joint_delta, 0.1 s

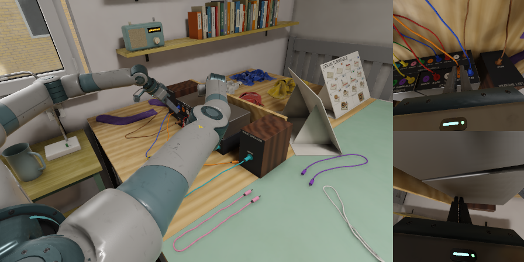R joints 83 -6 -69 25 83 -35 -19, 967 123 175, 65 55 -52, -65 76 -1, 3. L joints 87 40 -86 85 72 -60 28, 820 231 129, 53 -20 -82, 35 94 0, 10. Torso joints 665. Base. Camera 98 -420 595, 69 50 -53, 56 -83 -7

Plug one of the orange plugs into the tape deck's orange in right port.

R499475512442520485454503 L498496500492501502496490 T499 B500500500
